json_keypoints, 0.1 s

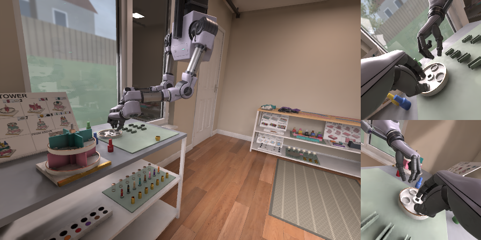R 465 -61 77, 12 43 -90, 72 59 37, 15, tips 15 32 124, 22 62 126, 5 62 125, -11 40 66, -27 37 60. L 489 48 77, 16 -34 -93, -41 83 -38, 15, tips 15 -32 125, 22 -62 125, 5 -62 126, -11 -40 66, -27 -38 59. Base. Camera 610 1057 390, -46 -85 -24, -89 46 8
{"right": {"points": [451.1, -112.5, 184.8, 452.2, -71.5, 70.7, 477.6, -50.7, 83.9], "thumb": [14.9, 31.8, 124.4], "index": [21.8, 62.4, 125.5], "middle": [5.0, 61.8, 124.9], "ring": [-11.3, 40.4, 65.7], "little": [-27.0, 37.4, 59.9]}, "left": {"points": [469.2, 88.8, 188.3, 481.8, 62.2, 70.7, 495.8, 33.5, 83.8], "thumb": [14.8, -32.1, 124.5], "index": [21.7, -61.6, 125.3], "middle": [5.0, -61.7, 125.5], "ring": [-11.3, -40.2, 65.9], "little": [-27.1, -37.8, 59.2]}, "base": [0.0, 0.0, 0.000]}

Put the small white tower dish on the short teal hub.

{"right": {"points": [450.2, -113.8, 170.8, 451.8, -72.7, 56.7, 477.2, -52.2, 69.8], "thumb": [15.0, 31.9, 124.2], "index": [21.7, 62.5, 125.5], "middle": [5.0, 61.4, 125.6], "ring": [-11.6, 40.8, 65.4], "little": [-27.0, 37.7, 59.4]}, "left": {"points": [470.0, 88.0, 174.3, 482.3, 61.4, 56.7, 496.1, 32.6, 69.7], "thumb": [14.7, -32.2, 124.5], "index": [22.3, -62.3, 125.5], "middle": [5.0, -61.7, 125.6], "ring": [-11.6, -40.8, 65.4], "little": [-27.5, -38.3, 59.1]}}
